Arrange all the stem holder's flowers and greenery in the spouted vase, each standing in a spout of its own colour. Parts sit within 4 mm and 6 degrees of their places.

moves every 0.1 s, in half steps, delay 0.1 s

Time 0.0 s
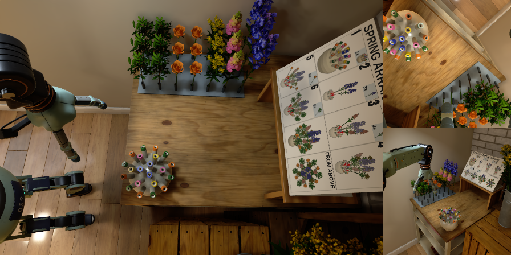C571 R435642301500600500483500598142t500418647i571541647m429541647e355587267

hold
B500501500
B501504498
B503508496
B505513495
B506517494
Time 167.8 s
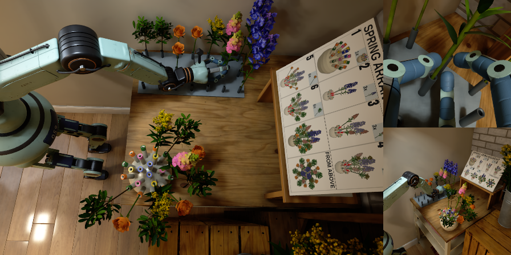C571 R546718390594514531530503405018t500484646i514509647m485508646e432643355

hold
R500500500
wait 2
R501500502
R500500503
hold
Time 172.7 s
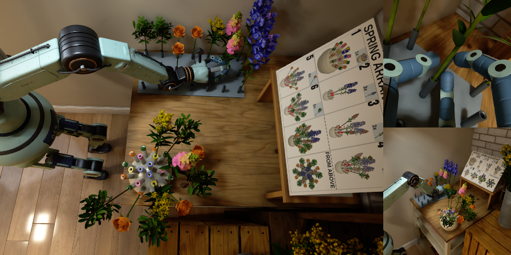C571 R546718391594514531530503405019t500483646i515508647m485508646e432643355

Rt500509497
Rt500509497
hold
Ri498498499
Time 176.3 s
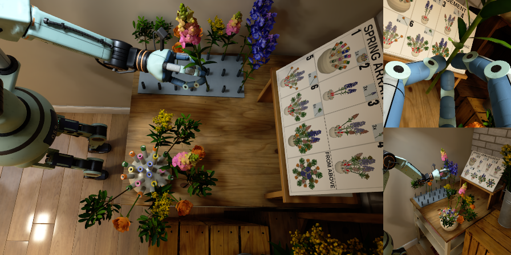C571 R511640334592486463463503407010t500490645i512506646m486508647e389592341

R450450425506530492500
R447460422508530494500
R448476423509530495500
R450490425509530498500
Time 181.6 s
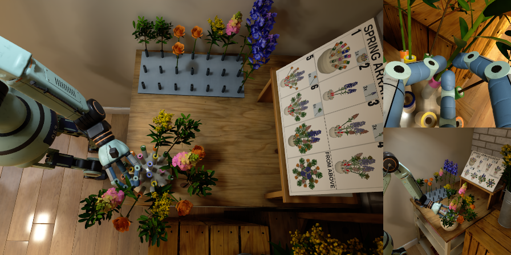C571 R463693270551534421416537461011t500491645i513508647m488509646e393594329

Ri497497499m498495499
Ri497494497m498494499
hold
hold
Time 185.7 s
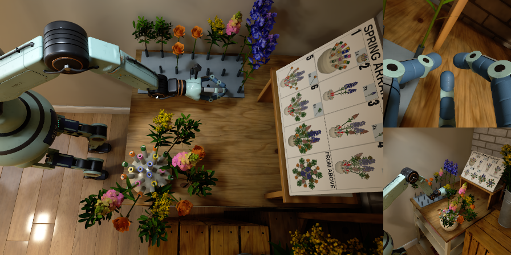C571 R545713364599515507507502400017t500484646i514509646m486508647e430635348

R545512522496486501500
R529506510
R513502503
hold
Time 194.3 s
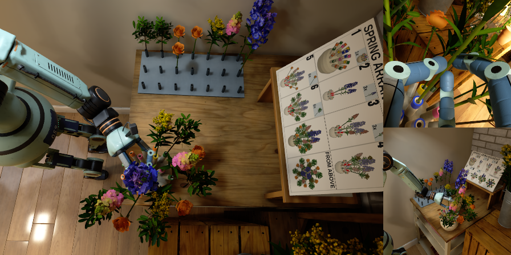C571 R475676276560522423421500438010t500491644i512508647m486507646e387591332

R500510503
R498510501
R498510501
R500512500
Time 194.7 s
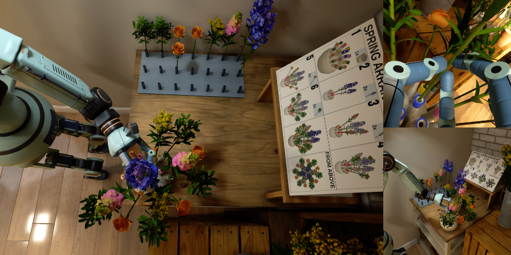C571 R475678276560521423421499438010t500491644i512508647m486507646e389592332

R500512500
R498510501
R500510503
R500510503
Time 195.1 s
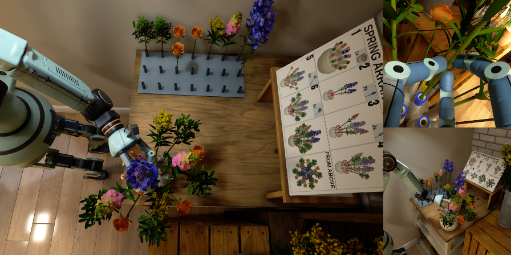C571 R475680276560521423421499438010t500491644i512508647m486507646e391593332

R498510501
R498510501
R500510500
R501512502
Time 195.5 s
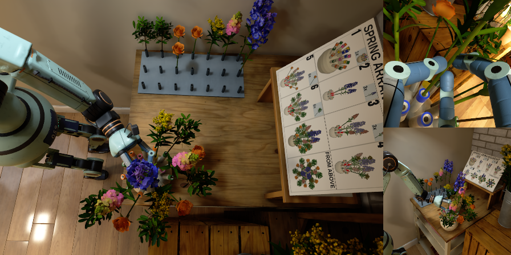C571 R475682277560521423421499438010t500491644i512508647m486507646e393594332

R500510500
R498510501
R498510501
R500510503
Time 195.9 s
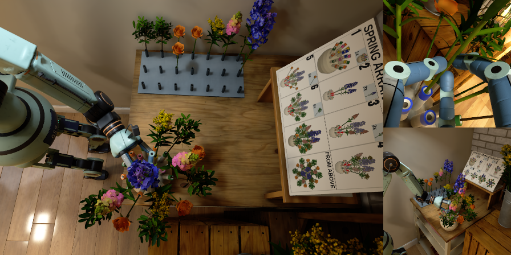C571 R475685277560521423421499438010t500491644i512508647m486507646e395596331

R498512501
R500512500
R500510500
R498510501
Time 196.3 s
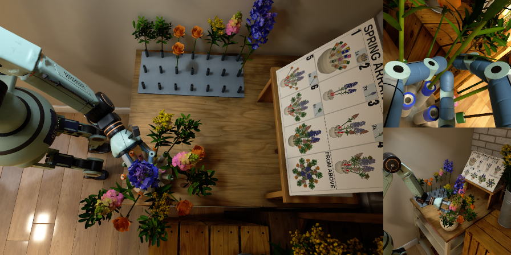C571 R475687277560521423421499438010t500491644i512508647m486507646e397597331

R498510501
R501510502
R500500500i500498500
Ri499497499m499496500
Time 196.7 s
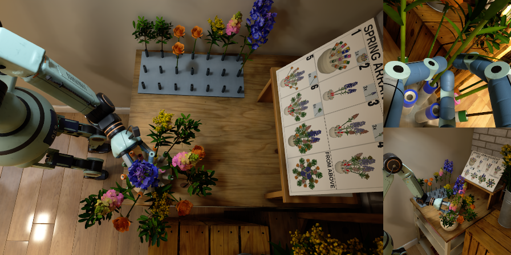C571 R475688278560521423421499438010t500491644i513508647m488508645e397597331

Ri498495498m500496499
Ri498493498
Ri498492497
hold
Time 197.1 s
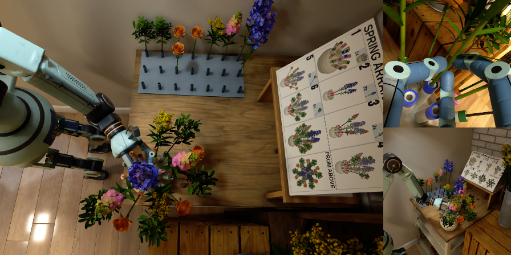C571 R475688277560521423421499438010t500491644i512508647m487508646e397597331

Rt500505498i498495498m501497499
Rt500502499i499498500m500499500
R499500498t500499500i501501500m499501500
Rt500499500i502501500m498501500
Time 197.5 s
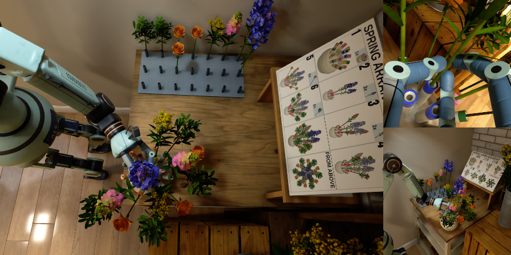C571 R475688277560521423421499438011t500490645i512508647m487508646e397597331

hold
hold
Rt500500499
R500500503
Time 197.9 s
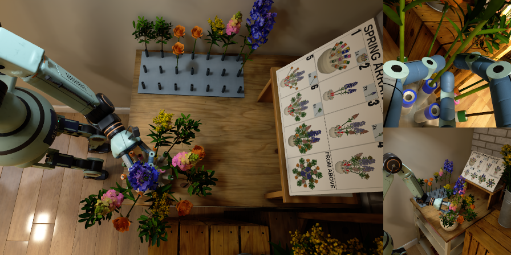C571 R474688277560521423421499438014t500489645i513510647m486509646e397597331

R494496508
R487494519m499500500
R482494528m500499500
R484496540500496500500t500498501i501500500m502499500
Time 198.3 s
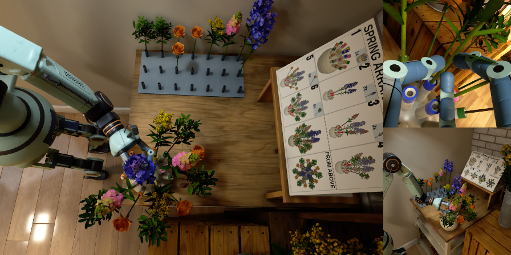C571 R472687280560521423421499438014t500489644i514509647m485509646e395596333

R488500560498488501500t500497502m501499501
R496508579498482501500t500496502m501500501
R511514590499476498500i500499500
R526518593499472498500t500497501
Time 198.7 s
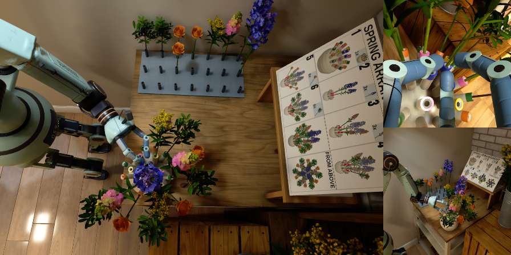C571 R471688295567521429428498431016t500486646i514509647m486508647e394595337

R540520592498470501500
R552522587498470501500
R561522579500470500500m499500500
R567522577502470499500
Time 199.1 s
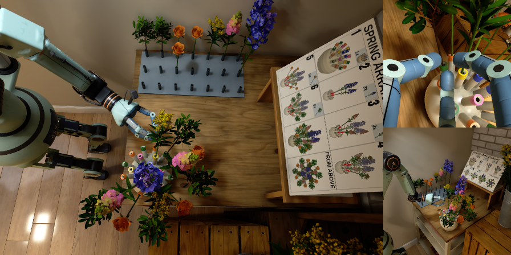C571 R480692315581520445444497417017t500483647i514508647m486508647e400599342

R569522576502470499500
R572522573503472500500
R573522572503472500500
R573522572503472500500
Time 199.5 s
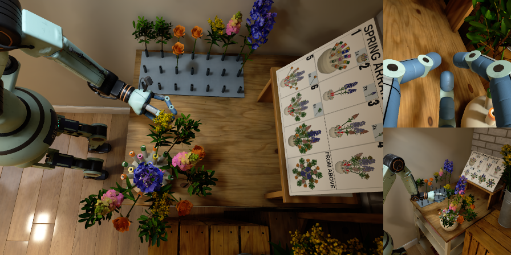C571 R496697332591521463462499407018t500483647i514508647m485508647e407605345

R572520570504472499500
R574518569503472497500
R575518568502472499500
R576518569502470499500
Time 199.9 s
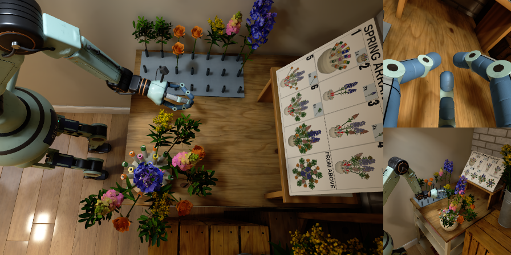C571 R512702348596520482481501402018t500483647i514508647m485508647e414612348

R575518570502470499500
R575518568502472499500
R578518568500472497500
R577520566499472496500
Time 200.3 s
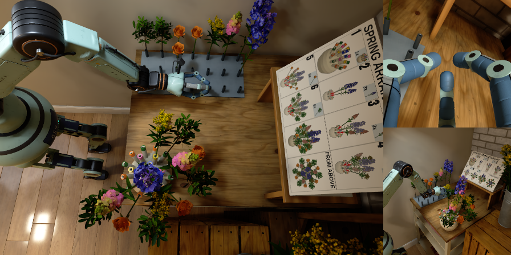C571 R528705364598519502502502400018t500483647i514508647m485508647e422622350

R577524566499470496500
R575526565499472496500
R572528557499476496500
R561528548499480498500
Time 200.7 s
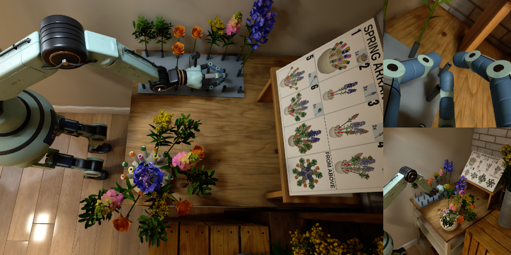C571 R544711380596516521521501402018t500483647i514508647m485508647e430636352

R544522531499486498500
R528512515500492500500
R515504506500496500500
hold
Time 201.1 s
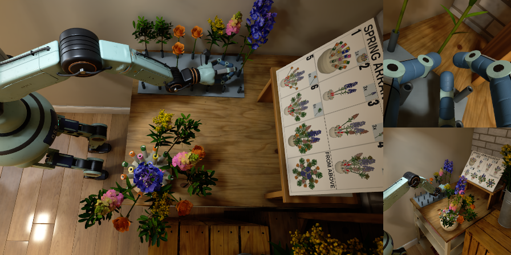C571 R552714386594516530530500405018t500483647i514508647m485508647e433644352

hold
hold
R506500500
R513502503502500499500
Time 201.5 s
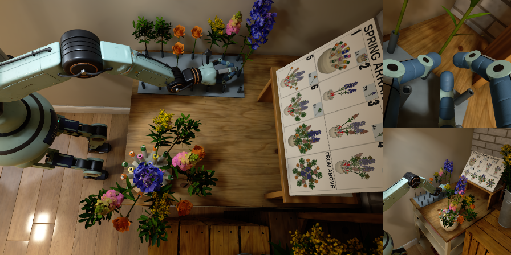C571 R553714386594516530530500405018t500483647i514508647m485508647e433645352

R524502506503500500500
R532504510
R535504510503500500500
R532504510
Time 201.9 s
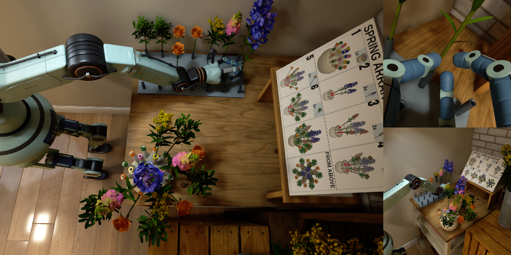C571 R560715388594515530530502405018t500483647i514508647m485508647e435651353

R525504508503500500500
R515502506
R507500502
R503498500
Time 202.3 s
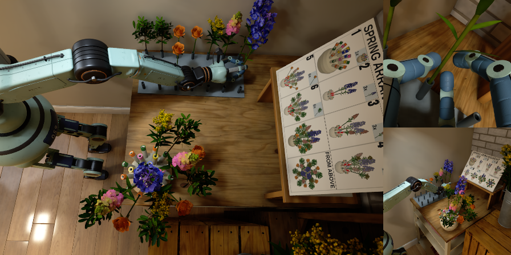C571 R563716390594515530530503405018t500483647i514508647m485508647e436655354

hold
hold
R500502503
R498502504
R498500504
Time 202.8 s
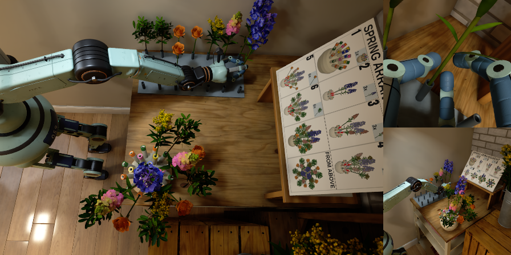C571 R563716390594515530530503405018t500483647i514508647m485508647e436656354

hold
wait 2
Rt500508498i497499500m501500500
Rt500510496
Rt500510496
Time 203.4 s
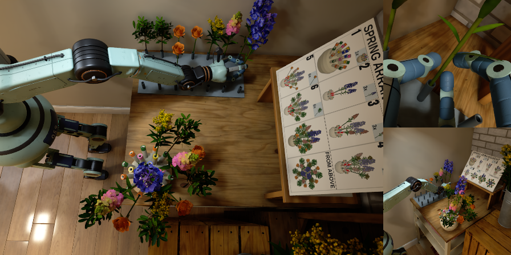C571 R563716390594515530530503405014t500487646i513508647m485508647e436655354

Rt500510495i499499499
Rt500510495i499497499m501499500
Rt500510495i499496499m502498500
Ri499494498m503497499
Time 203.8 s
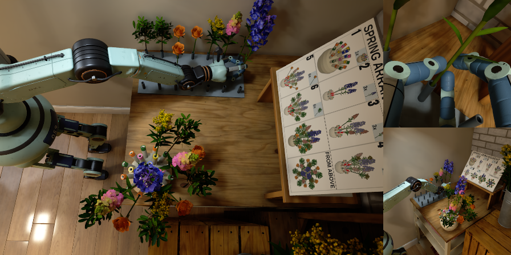C571 R563716391594515531530503405011t500491644i512508647m486509647e436656354

Ri499493498m503495498
R500500497i498492497
Rm502494497
hold
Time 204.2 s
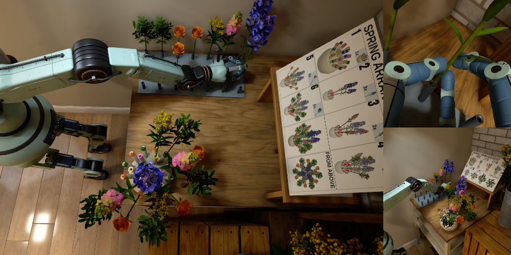C571 R563716390594515531530503405010t500491644i512507647m487508647e436656354

hold
hold
R500500500
R498498501
R498488501
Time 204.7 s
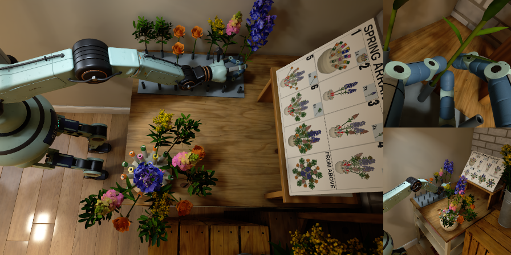C571 R563716391594515530530503405010t500491645i512507646m487508646e436656354

R500474500
R500458500
R500450500
R499450498
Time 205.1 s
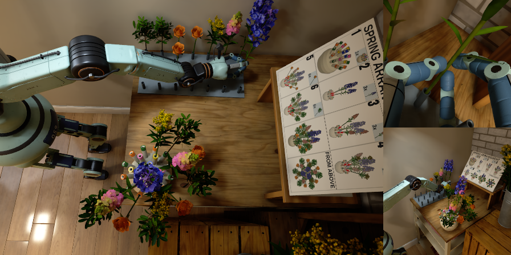C571 R563708391594515530530503405010t500491645i512507646m487508646e434650354

R499452493
R494448477500498500500
R486442462i498495498m500499501
R479430444500496500500i499496499
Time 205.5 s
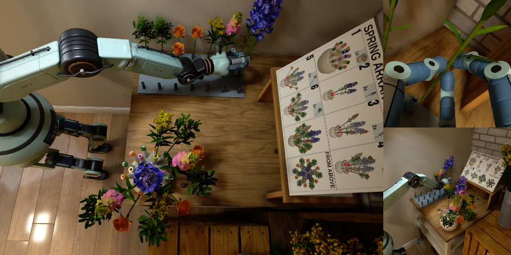C571 R562696386594515531531503405010t500491644i512507646m487509646e431640351

R473424437500496500500i499497499m500498501
R469422432m500495500
R467422433500498500500m500493499
R466422435i499497499m501492498
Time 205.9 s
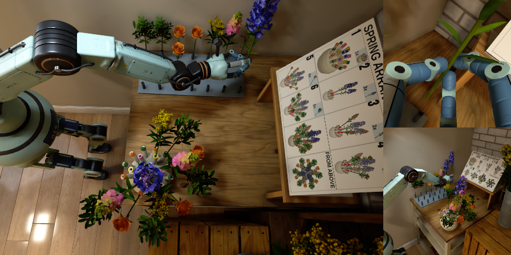C571 R555679372593514533533503406010t500492644i512508647m487510648e424624342

R466420432499502498500
R467422433497506497500
R466422435497506497500
R466424435497506497500
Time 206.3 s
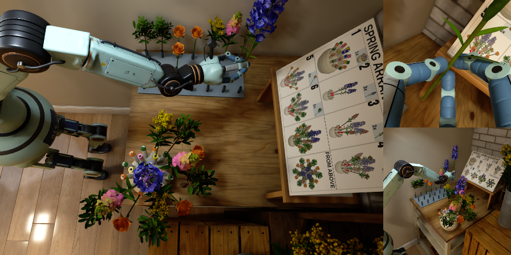C571 R548662357594513530530501405010t500492644i512509647m487509647e413610336

R469430435496508495500
R470436439496508495500
R468442440496508495500
R466444437495510494500
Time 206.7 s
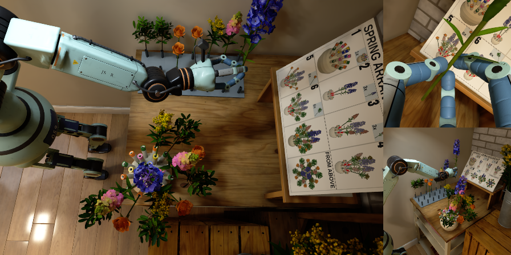C571 R541648343596510524525498403010t500492644i512509647m487509647e403601333

R459446433494510492500
R453450425492510491500
R446458420492508491500
R440470420489506491500
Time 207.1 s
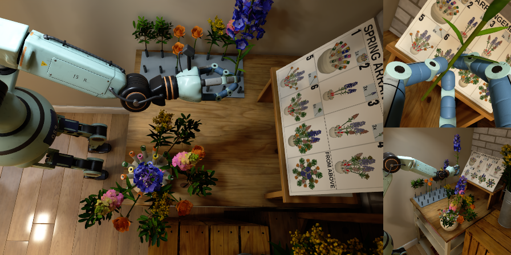C571 R531637326598505517518491402010t500492644i512509647m487509647e393594330

R434482422488506492500
R431496427491504492500
R428508435492502494500
R426518442491500495500
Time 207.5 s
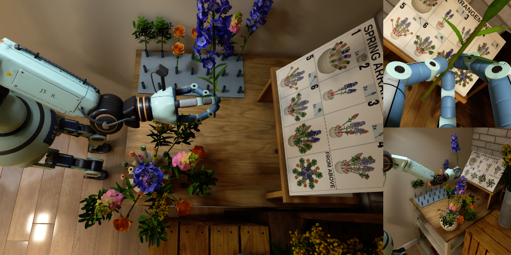C571 R516635310599500514514483402010t500492644i512509647m487509647e384590328

R423524449492498496500
R423530455496498498500
R421534462496496498500
R425538469499496498500
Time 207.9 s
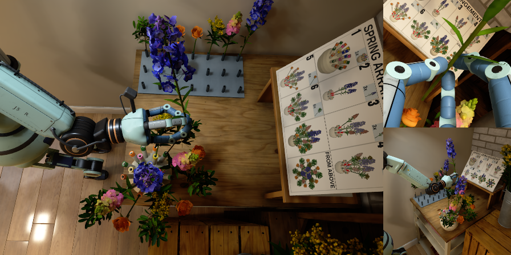C571 R498641300599499516515478404010t500492644i512509647m487509647e378588326

R431538477501496502500
R435538482503496503500
R437540485504498505500
R442546486504500507500
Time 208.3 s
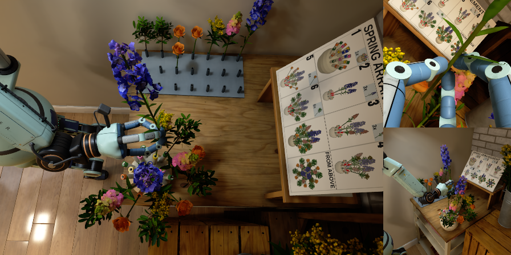C571 R483649296598500518517480404010t500492644i512509647m487509647e376587325

R449552486505500509500
R460562484504502515500
R473570481504506520500
R490572479504508523500
